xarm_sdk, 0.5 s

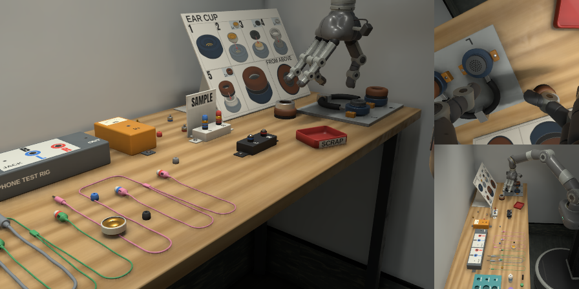R 514 -542 99, 2 3 -100, 52 85 3, 69, tips 0 -55 176, 30 119 162, 0 37 165, -30 119 162. Camera 108 540 326, 55 -76 -34, -81 -59 0
arm.set_servo_cartesian([513.6, -541.9, 99.1, 178.1, 0.0, 148.6])
arm.set_gripper_position(385)
arm.move_thumb(0.0, -55.4, 176.1)
arm.move_index(30.3, 119.4, 161.6)
arm.move_middle(0.0, 36.9, 165.4)
arm.move_ring(-30.3, 119.3, 161.7)

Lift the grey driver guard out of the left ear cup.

arm.set_servo_cartesian([475.6, -565.0, 97.2, 177.8, -0.2, 166.1])
arm.set_gripper_position(267)
arm.move_thumb(0.0, -36.1, 162.1)
arm.move_index(30.3, 124.5, 156.4)
arm.move_middle(0.0, 33.1, 159.8)
arm.move_ring(-30.3, 123.8, 157.1)
